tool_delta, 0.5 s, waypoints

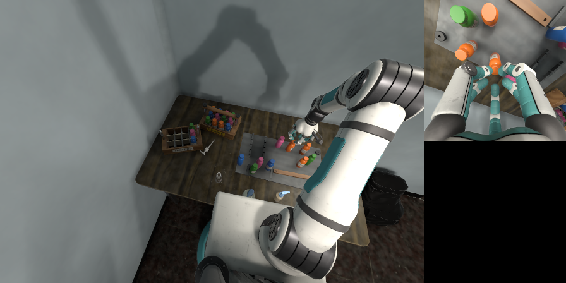R 455 781 493, -1 100 0, -79 0 62, 28, tips 0 -22 146, 21 -7 146, 13 18 147, -13 18 146, -21 -7 146. Base. Camera 923, 0 86 52, 100 0 0

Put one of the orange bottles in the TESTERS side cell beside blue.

R500500535500500501501t500501499i500500500m500500500r500500500l501500500 B500500500
